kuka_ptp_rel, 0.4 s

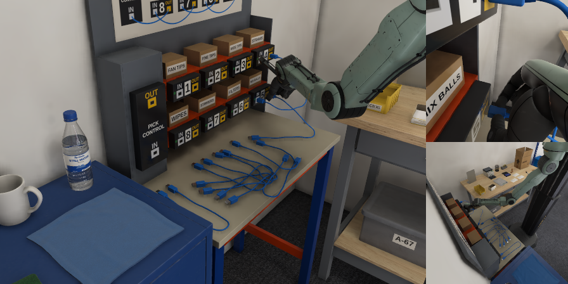R joints 28 31 62 -23 -50 73, 738 -388 93, 49 3 -87, 11 -99 3, 2, tips 20 41 128, 24 71 132, 8 54 75, -14 52 68. Torso joints 735. Base. Camera -176 830 714, 63 -61 -48, -69 -72 2

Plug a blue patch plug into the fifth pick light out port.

PTP_REL {A1 -0.67, A2 1.08, A3 -2.07, A4 -1.41, A5 0.07, A6 4.24}
GRIP(0.0)
